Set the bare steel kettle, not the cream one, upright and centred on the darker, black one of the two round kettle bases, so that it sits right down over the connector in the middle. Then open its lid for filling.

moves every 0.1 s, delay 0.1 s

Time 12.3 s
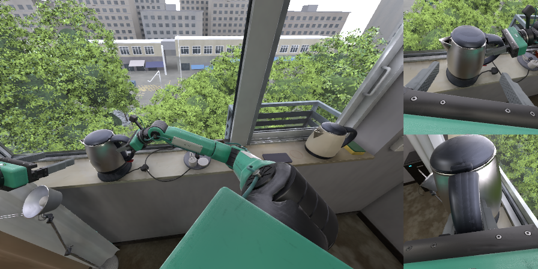C538 R404617371410543498498501600030e541621360 L381590332519545587598500479110e392628218

R499509497500500502500
R501507498
R501506498
R501504498500500502500
R500503498
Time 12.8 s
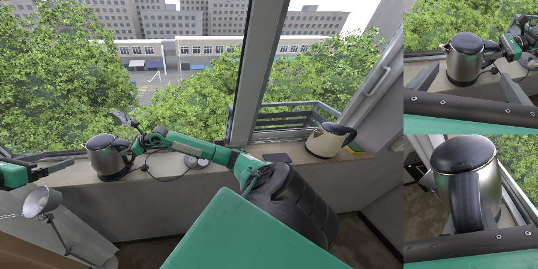C538 R403622371410543498499502600030e542623358 L381590332519545587598500479110e392628218

hold
hold
hold
R501498498500500500535
hold
hold
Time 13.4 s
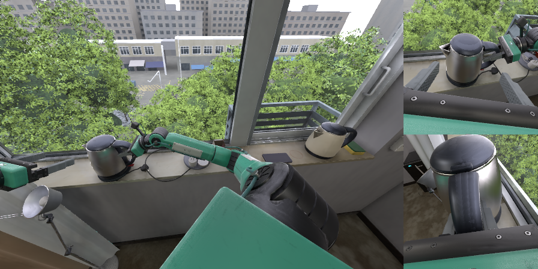C538 R403623371410543498499501600034e542624358 L381590332519545587598500479110e392628218

hold
R500500499
hold
R502498499 L499499501499501500491
R507496498 L496501506
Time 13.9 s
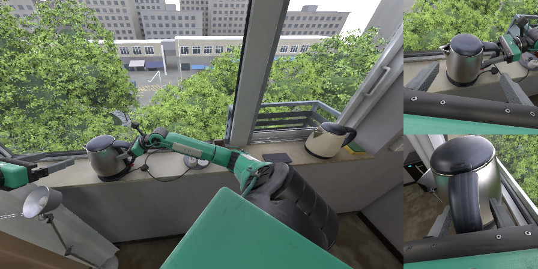C538 R403623371409542498499502600065e542624358 L380590332519545587598500479110e392628219

R515492499 L491504516498502501475
R525487499 L485508528496504502500
R534483499 L481508537494506502465
R540481499 L478510542493507502500
R542478495500500500515 L476511545493507502460e498456541
